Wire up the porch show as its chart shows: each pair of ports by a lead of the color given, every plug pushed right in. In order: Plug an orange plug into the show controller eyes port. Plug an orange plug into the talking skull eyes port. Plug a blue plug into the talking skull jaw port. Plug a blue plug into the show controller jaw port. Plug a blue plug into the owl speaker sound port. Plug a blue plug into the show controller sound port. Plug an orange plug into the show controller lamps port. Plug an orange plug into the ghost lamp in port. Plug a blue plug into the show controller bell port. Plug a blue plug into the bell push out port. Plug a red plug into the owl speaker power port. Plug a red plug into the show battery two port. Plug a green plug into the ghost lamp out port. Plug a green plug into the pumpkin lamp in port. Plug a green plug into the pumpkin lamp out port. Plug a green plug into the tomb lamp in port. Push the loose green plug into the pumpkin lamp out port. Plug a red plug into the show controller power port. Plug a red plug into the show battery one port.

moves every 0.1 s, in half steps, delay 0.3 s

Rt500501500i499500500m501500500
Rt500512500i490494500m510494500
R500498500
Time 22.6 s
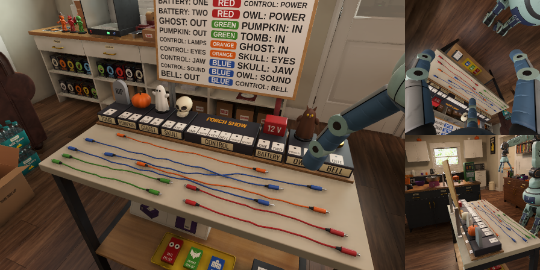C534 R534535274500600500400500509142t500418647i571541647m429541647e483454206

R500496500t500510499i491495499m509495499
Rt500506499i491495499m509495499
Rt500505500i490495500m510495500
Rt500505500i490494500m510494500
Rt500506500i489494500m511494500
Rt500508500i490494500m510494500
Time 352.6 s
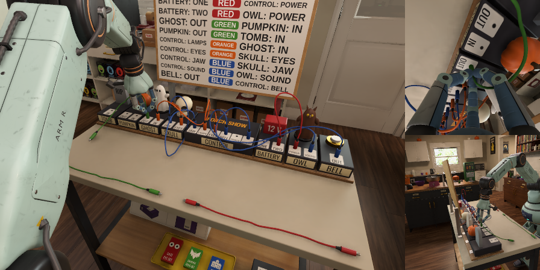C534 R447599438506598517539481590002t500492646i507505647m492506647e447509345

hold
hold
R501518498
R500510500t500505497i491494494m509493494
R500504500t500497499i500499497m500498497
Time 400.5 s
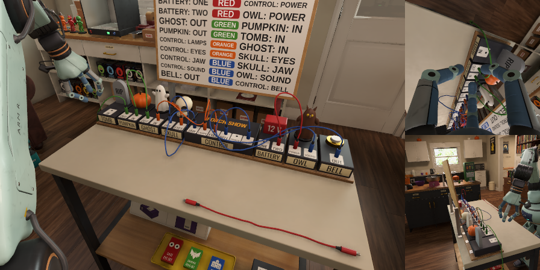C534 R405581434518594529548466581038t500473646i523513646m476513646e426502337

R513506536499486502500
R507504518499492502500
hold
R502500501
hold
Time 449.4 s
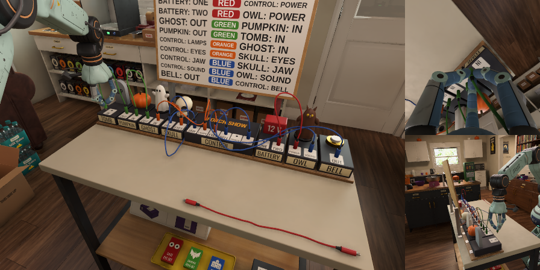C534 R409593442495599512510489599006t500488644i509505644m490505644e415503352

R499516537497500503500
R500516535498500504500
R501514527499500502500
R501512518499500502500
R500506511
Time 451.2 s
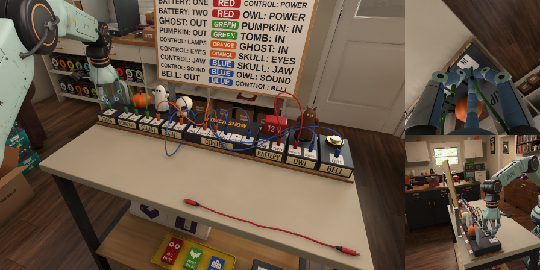C534 R408598452493599509510491599006t500488644i509505644m490505644e415516362

R503506503
R503508503
R500508500
hold
R500506500
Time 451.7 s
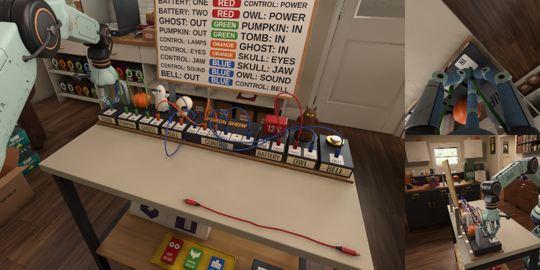C534 R409600454493599509510491599006t500488644i509505644m490505644e415518363

hold
R500508500
hold
hold
hold
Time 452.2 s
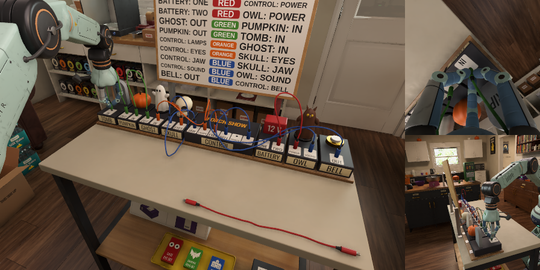C534 R409601454493599510510491599006t500488644i509505644m490505644e415518363

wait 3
R500508500t500520487i481487486m521484482
Ri480487485m522484481
R500510500t500521487
hold
R500510500
R500512500
hold
R500510500
hold
hold
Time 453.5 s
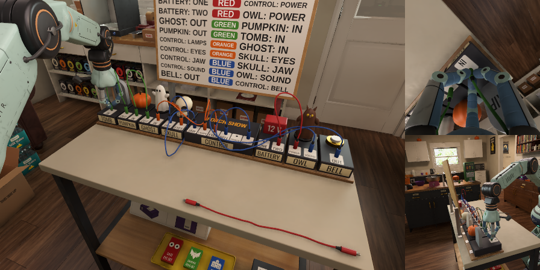C534 R409601453493599510510491599005t500488644i509505644m491505644e415518363

R500506500t500511494i489493493m512491492
R500502500t500501500i499500500m501500500
R500500500t500498500i502501500m498501500
R500498500
R500494500502500496500
R500488500505500493500
R498482499508500492500i499499500m501499500
R498480499508500491500t500501500
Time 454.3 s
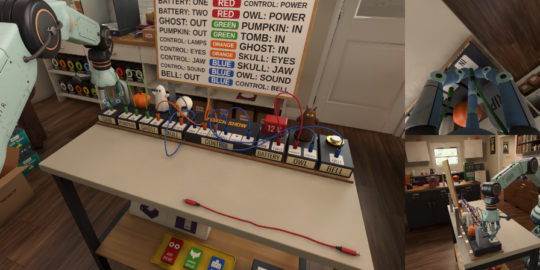C534 R409601453493599510510491599011t500486644i511506644m489506644e415518363

R499482497508500491500
R499484497508500492500i498499499m501499499
hold
R500490500
Rt500501499
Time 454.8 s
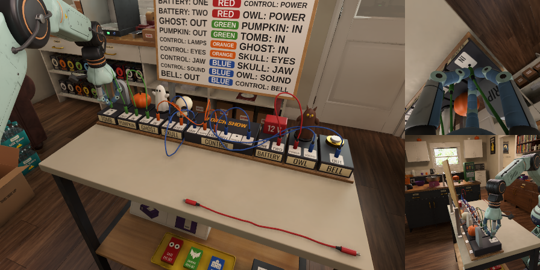C534 R409597453500599517509483598010t500486644i511506645m489506644e413513360

Rt500502499m502500499
hold
Ri498499498
hold
hold
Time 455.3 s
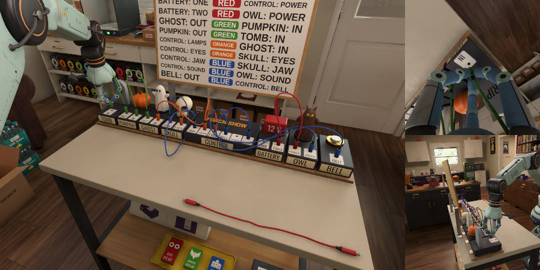C534 R409597453500598518509482598010t500487644i511506644m489506644e413511359

hold
Ri497499499m502499500
Rt500498501i500501501m499500501
R499496497t500505498i492496496m508496496
R499498497t500512494i484491490m516491490
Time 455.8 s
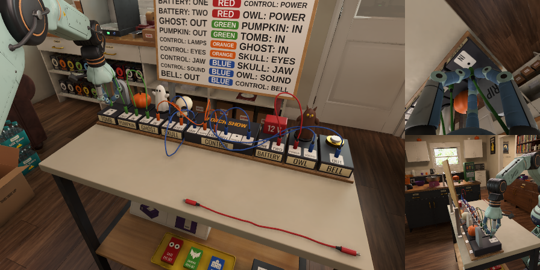C534 R409597453500598518509482598010t500487644i511506644m489506644e413511359

R498500499t500514493i482489488m518490488
R500500500
R501500498i483491489
R501502498
hold
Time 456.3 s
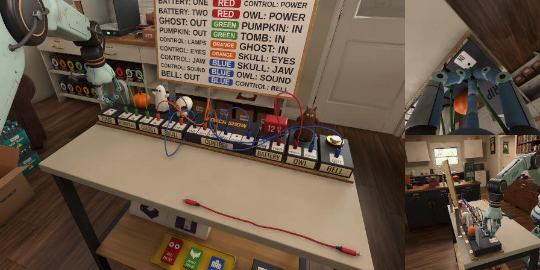C534 R409597453500598518509482598006t500488644i509505643m490505643e413511359

hold
hold
hold
hold
hold
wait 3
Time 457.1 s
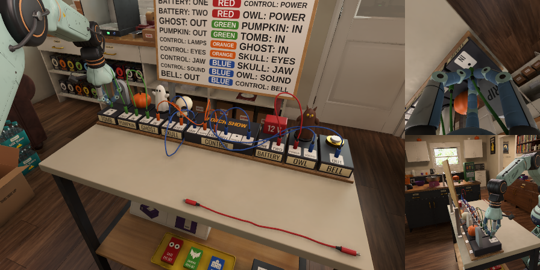C534 R409598453501598518509482598006t500488644i509505643m490505643e413512359

hold
R501496498
hold
R500498500
hold
R498498499498500499500
R496500498496500500500
R496504498495500502500
R498506499494500504500
R501508498494500504500
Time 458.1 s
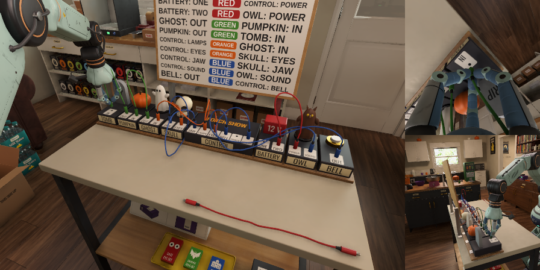C534 R409597453501599517509483598006t500488644i509505643m490505643e413512359

R502508501
R504508502498500499500
R502508501
R500506500
R500506500
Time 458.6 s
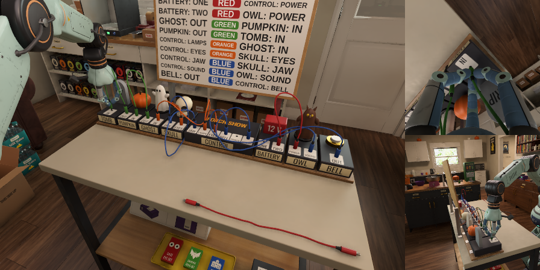C534 R409599453498599513510487599006t500488644i509505643m490505643e414515361

R500506500
R500508500
R500508500
hold
hold
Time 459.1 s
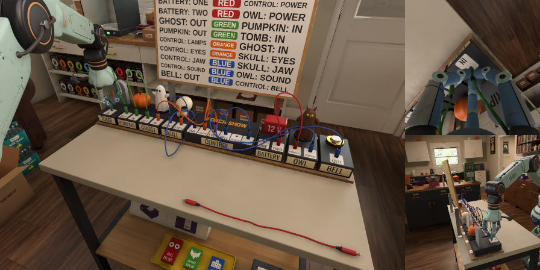C534 R409600453498599513510487599006t500488644i509505643m490505643e414515362

hold
R500508500t500518488i477488483m523486482
R500510500t500520487i476487481m524485481
R500512500i476487481
R500512500i476486481m525485480
R500514500
R500514500
R500514500
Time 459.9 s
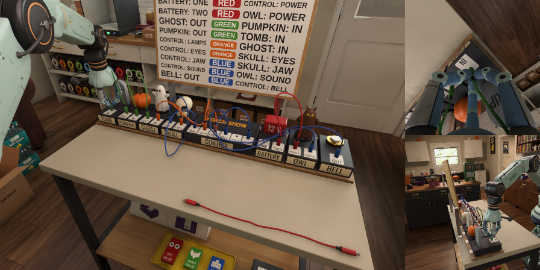C534 R409601453499599513510487599005t500489643i509506643m490506643e414516362

R500516500
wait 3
R500518500
R500520500
R500520500
R500516500
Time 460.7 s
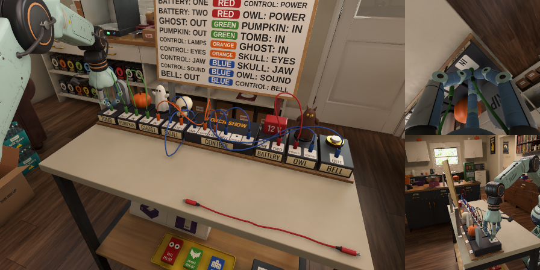C534 R409601453499599513510487599005t500489643i509506643m491506643e414516362

R500518500
R500520500
R500522500
R500524500
hold
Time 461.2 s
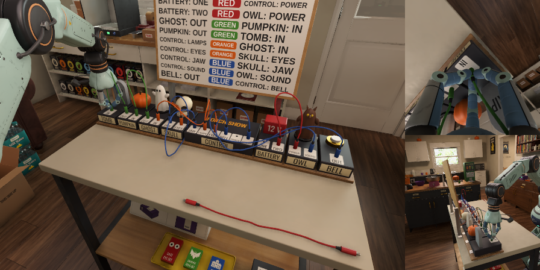C534 R409602453499599513510487599005t500490643i509506643m491506643e414516362

hold
hold
R500510500t500509495i487492492m514492492
R500498500t500501500i499500500m501500500
R500498500t500498500i501501500m499501500
Rt500496500i503502500m497502500
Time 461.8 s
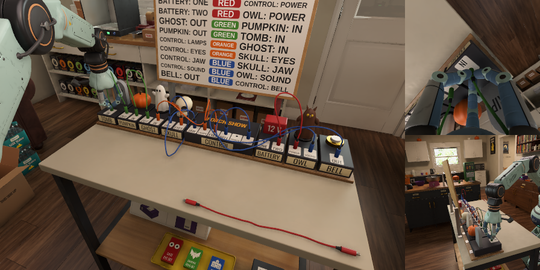C534 R409602453499599513510487599005t500490642i509506643m491506643e414516362

R500500500t500493500i506503500m494503500
Rt500491502i509504502m491504502
Rt500493502
R498500499502500501500t500495502i505502502
R498498490509500500500m498501501
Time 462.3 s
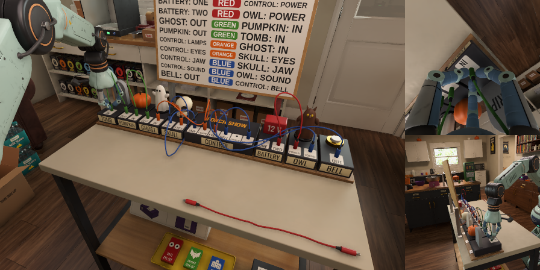C534 R409602453499599513510488599018t500483643i514509644m486509644e414516362

R499498482519500497500t500498501i502501501
R498496469528500497500
R498496460531500498500
R497496453531500498500t500503499i494497498m505497498
R496494446530500496500t500504500i496498500m503498500
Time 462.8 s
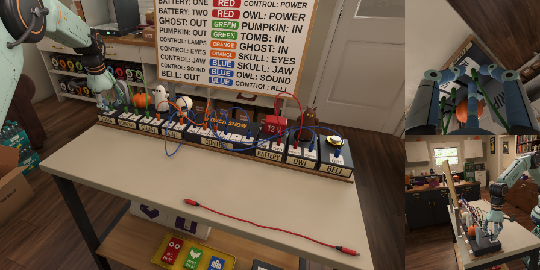C534 R408602451500597522509478597031t500476646i521512646m480512646e414510358

R493486436528500497500m503498501
R491478435523500497500t500501501i501500501m499500501
R494476454516500498500t500506498i491495496m509495496
R496494483t500499500i499500500m501500500
Rt500505498i493496497m507496497
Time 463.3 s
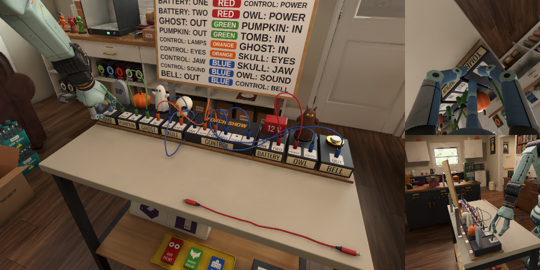C534 R407601437502588548509452587024t500480646i517510646m483510646e415493342

Rt500497501i503502502m497502502
Rt500503499i497498499m503498499
Rt500498501i504502502m496502502
Rt500499501
hold
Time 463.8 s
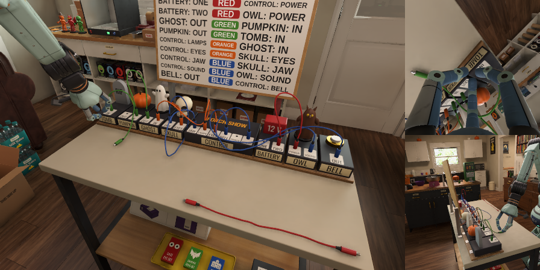C534 R406599433502585552508448585017t500482645i513508645m487508645e415488336

R502502501
hold
hold
hold
R498474490498494495500
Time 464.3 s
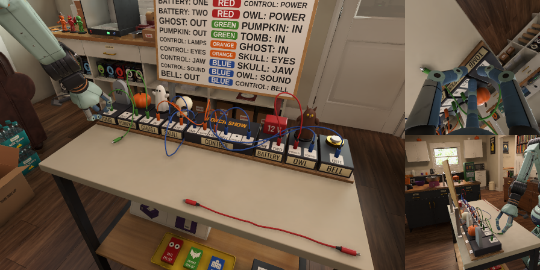C534 R407599433502586552508448585021t500481646i516509646m484509646e415489336

R497452481496486489500
R497452481495474482500
R498464486492462474500
R499470488489458471500
R500472489489458471500
R502472486489458471500
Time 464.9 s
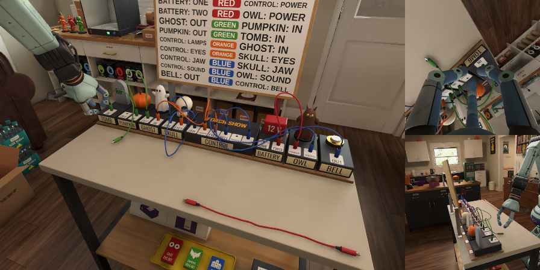C534 R406591430503587550494450587021t500481646i516509646m484509646e415485331

R504474482489456471500
R507482479489456471500
R512488477490456469500
R515496476491456470500
R518506475491458472500
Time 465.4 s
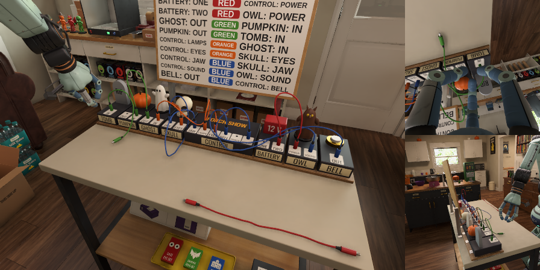C534 R407584426508590543448467579021t500481646i516509646m484509646e415482326

R519512478490458469500
R518516479490456469500
R515518480489458471500
R514520482489458471500
R514524484490456469500
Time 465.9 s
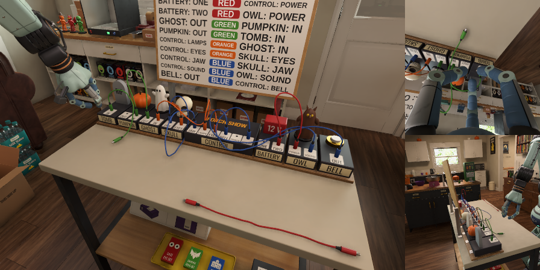C534 R411583419517590539414494551021t500481646i516509646m484509646e415481323

R513528486490456469500
R510528487491458472500
R509530489491458472500
R506530492490456469500
R505532493490456469500
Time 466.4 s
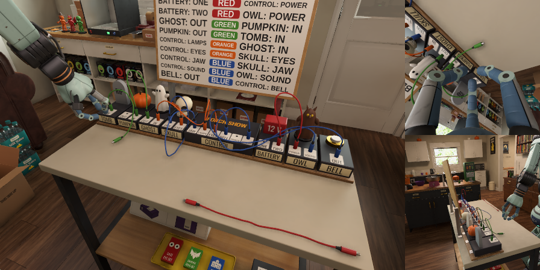C534 R415589415526588539403524511021t500481646i516509646m484509646e415481323

R502532495491458470500
R502532495491458470500
R500534496489456471500
R501534498489458471500
R502536496492462474500
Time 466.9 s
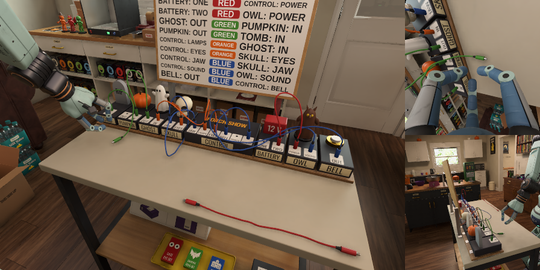C534 R417598413534584543418548470021t500481646i516509646m484509646e413483327

R502536496494468478500
R502538496497480488500
R501536498
R501522498500500500500
hold
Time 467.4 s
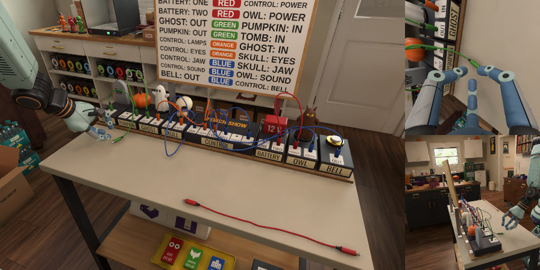C534 R418607412537579548450561439021t500481646i516509646m484509646e411487334

hold
R500500500
hold
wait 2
R501500503
R504502506
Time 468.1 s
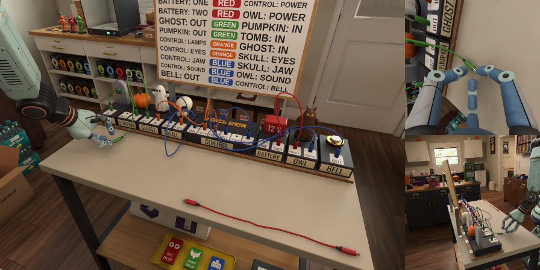C534 R418612411537579549452562437021t500481646i516509646m484509646e410489337

R506504507
R506502507
R505502509
R505502509500498500500
R505502509
R505502509
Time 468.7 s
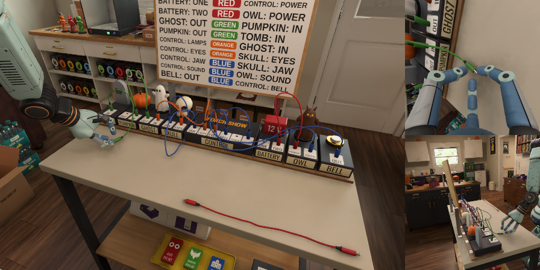C534 R419613413537579549452561437021t500481646i516509646m484509646e410490338

R505504509
R506504507
R508502508
R507502510
R505504509500498500500
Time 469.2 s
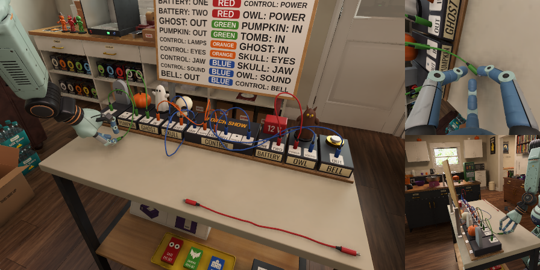C534 R420613415537579549453561437021t500481646i516509646m484509646e411491339

R504506506
R503508503
R501510503
R501510503
R501510503
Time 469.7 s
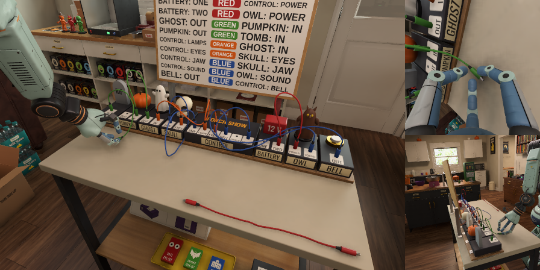C534 R422615417536579550453561436021t500481646i516509646m484509646e411492341

R502510501
R500510500
R500498500i501502501m500502501
hold
Ri501503501
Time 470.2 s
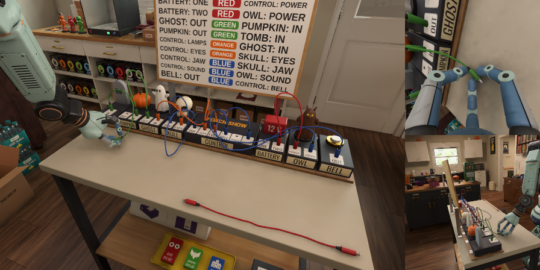C534 R422617418536579550453561436020t500481646i516508646m484508646e411494343

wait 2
Rm499501500
Rt500502500i498499500m503499499
R500502500t500506498i492496497m509495496
Rt500512495i485492492m516491492
Rt500513494i484491491m516491491
R500502500t500508496i487494493m513494493
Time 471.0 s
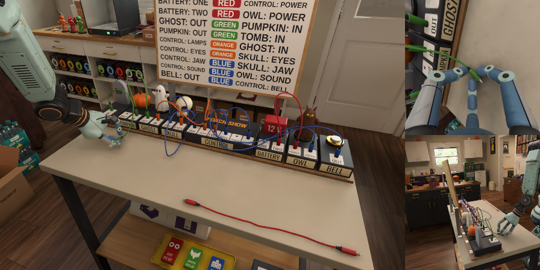C534 R422617418536579550453561436021t500481646i516509646m484509646e411494342

R500504500t500505497i485494491m515494491
R500504500t500506496i483493489m518493489
R500506500t500507496i482493488m518493488
hold
R500506500
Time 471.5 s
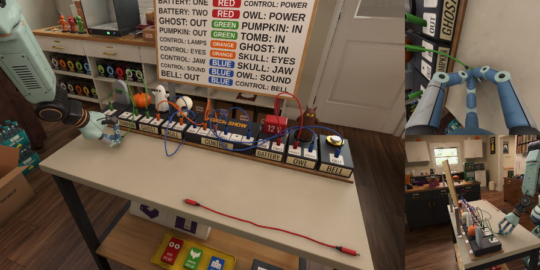C534 R422617418536579550453561436002t500493642i510502643m490502643e411494343

hold
hold
R504494495497496501500
R508484491493488501500
R510482487490478502500
R511484485488470503500
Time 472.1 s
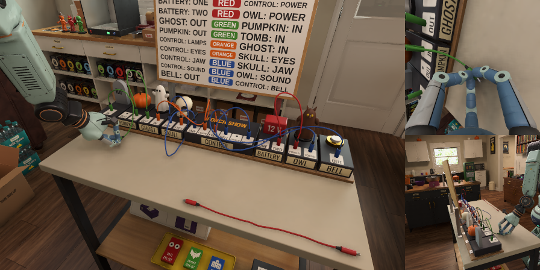C534 R422618418536579550453562437002t500493641i510501643m490501643e411494343

R512486483488466503500
R512488483488466501500
R514490484490466502500
R514490482492464503500
R513490481494464504500
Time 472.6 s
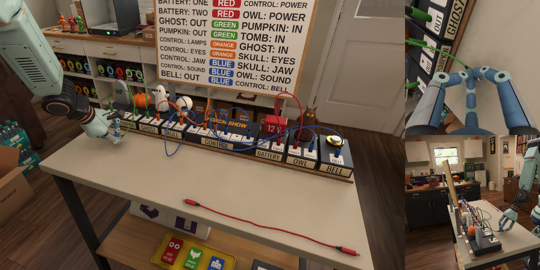C534 R424614414524584549468554423002t500494641i510502643m490501643e416489336

R513492481496464505500
R514492482498464504500
R515492480501464503500
R513494480503464503500
R513494480505464502500
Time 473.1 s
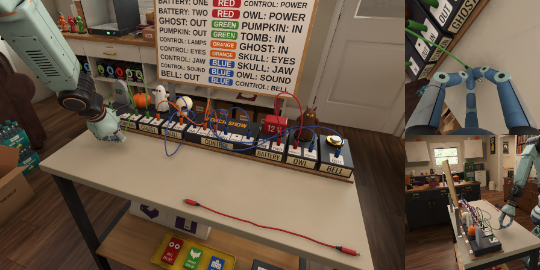C534 R427611409505587548495548413002t500494641i510502643m490501643e422485330

R515500480505464502500
R514506482507464505500
R511514485508466506500
R508520491509466504500
R506522496511466505500
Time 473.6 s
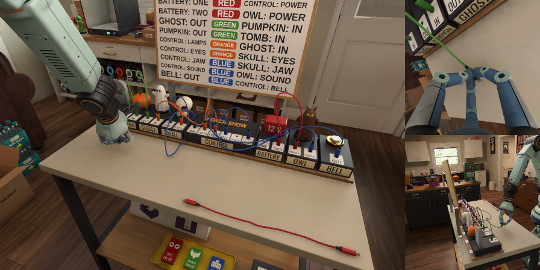C534 R430609404486586549523551417002t500494641i510502643m490501643e427484326

R503524499512468507500
R503524499508480506500
R502522501504490502500
R500514500
hold
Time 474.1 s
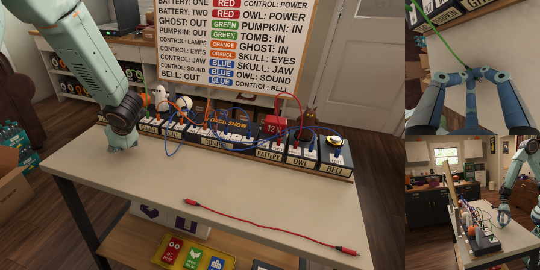C534 R431614402466580549545560433002t500494641i510502643m490501643e434489332

hold
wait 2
R500502500i482494489
Rt500502499i488497493m513497493
R500494500t500494503i498503500m502503500
R501480498t500488505i505507503m494507503
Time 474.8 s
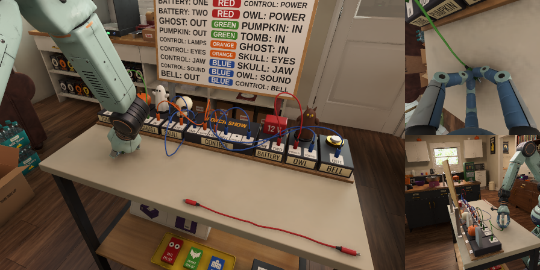C534 R432617402463579549547561436002t500494641i510502643m490501643e436491335

R506462492i507508503m493508503
R510450487t500493503i507506503m493507503
R507464490i503502501m497503501
hold
hold
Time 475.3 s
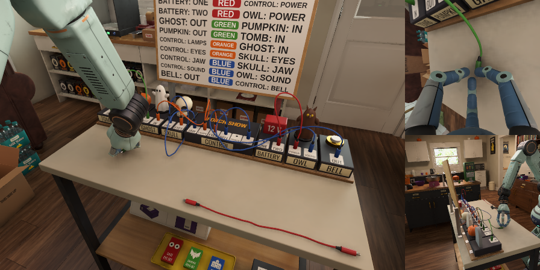C534 R432613401463579549547561436016t500484646i514507645m486507646e435488332

hold
hold
R499490497497518503500t500502499i499499499m501499499
R496480494491538505500t500501500i499499500m501499500
R495480491489550506500
